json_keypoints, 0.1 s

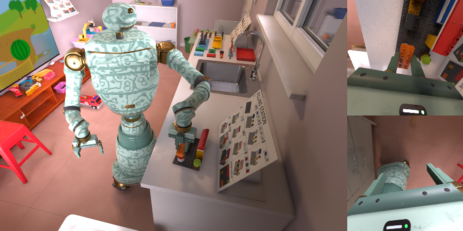R 362 -242 335, 0 0 -100, 0 -100 0, 110. L 575 213 517, 1 0 -100, 51 86 1, 31. Base. Camera 1136 41 1196, -75 17 -64, 22 98 1
{"right": {"points": [362.0, -241.6, 454.5, 361.9, -176.5, 334.6, 361.9, -306.5, 334.5]}, "left": {"points": [573.6, 213.0, 637.2, 587.5, 235.1, 517.4, 561.6, 191.7, 517.0]}, "base": [0.0, 0.0, 0.000]}

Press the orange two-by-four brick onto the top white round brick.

{"right": {"points": [361.8, -241.5, 454.6, 361.8, -176.4, 334.6, 361.8, -306.4, 334.5]}, "left": {"points": [574.0, 212.8, 629.0, 580.0, 222.0, 509.1, 569.7, 204.8, 509.0]}, "base": [0.2, 0.0, 0.000]}
